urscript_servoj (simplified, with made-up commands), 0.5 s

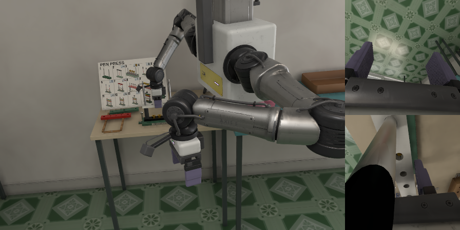R joints 70 105 -120 122 60 -48 44, 180 -537 873, -1 -5 -100, -27 -96 5, 41. L joints 66 90 -62 130 93 -94 41, 340 420 1120, 0 0 -100, 0 -100 0, 94. Torso joints 412. Base. Camera 545 1091 1628, -23 -86 -45, -95 30 -8
right: servoj([1.2132, 1.8350, -2.0892, 2.1283, 1.0549, -0.8428, 0.7676])
right: rq_move(145)
left: servoj([1.1579, 1.5622, -1.0805, 2.2745, 1.6184, -1.6319, 0.7134])
left: rq_move(0)
set_torso([0.412])
set_base([0.000, 0.000, 0.0000])

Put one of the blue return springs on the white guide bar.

right: servoj([1.2100, 1.8806, -2.0285, 2.1669, 1.0934, -0.8948, 0.7291])
set_base([0.000, 0.000, 0.0002])
